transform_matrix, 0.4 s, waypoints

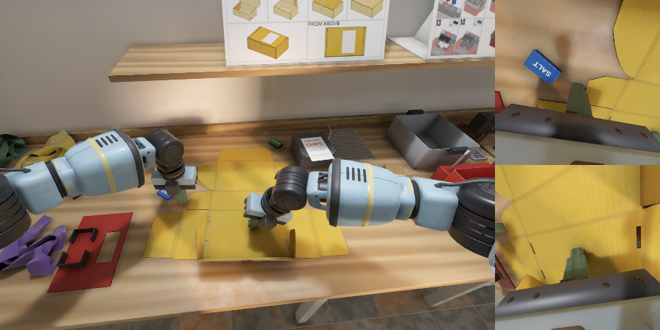R 483 -15 16, 14 37 -92, 1 -93 -38, 0. L 567 198 13, 0 0 -100, 0 -100 0, 0. Base. Head 0 46. Camera 164 -1 570, 70 0 -71, 0 -100 0
right matrix: 0.990 0.011 0.138 0.483 -0.042 -0.926 0.374 -0.015 0.132 -0.377 -0.917 0.016; gripper: 0.000
left matrix: 1.000 -0.003 -0.003 0.567 -0.003 -1.000 -0.003 0.198 -0.003 0.003 -1.000 0.013; gripper: 0.000
base: 0.000 0.000 0.000
head: -0.001 0.795

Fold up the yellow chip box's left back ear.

right matrix: 0.991 0.008 0.137 0.483 -0.043 -0.930 0.365 -0.015 0.130 -0.368 -0.921 0.002
left matrix: 1.000 -0.005 -0.006 0.568 -0.005 -1.000 -0.007 0.196 -0.006 0.007 -1.000 0.012
